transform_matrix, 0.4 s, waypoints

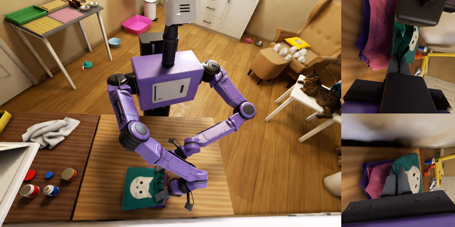R 564 -184 80, 4 -85 -53, -15 -53 83, 8. L 444 -149 81, 18 -85 -50, -16 -53 83, 8. Base. Camera 627 -230 883, -51 25 -82, 32 94 10
right matrix: 0.988 -0.152 0.041 0.564 -0.047 -0.531 -0.846 -0.184 0.150 0.834 -0.531 0.080; gripper: 0.008
left matrix: 0.971 -0.159 0.177 0.444 0.068 -0.528 -0.846 -0.149 0.228 0.834 -0.502 0.081; gripper: 0.008
base: 0.000 0.000 0.000

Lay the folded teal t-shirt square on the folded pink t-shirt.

right matrix: 0.989 -0.146 0.036 0.565 -0.047 -0.524 -0.850 -0.178 0.143 0.839 -0.525 0.060; gripper: 0.004
left matrix: 0.971 -0.155 0.185 0.445 0.080 -0.517 -0.852 -0.143 0.227 0.842 -0.490 0.060; gripper: 0.004
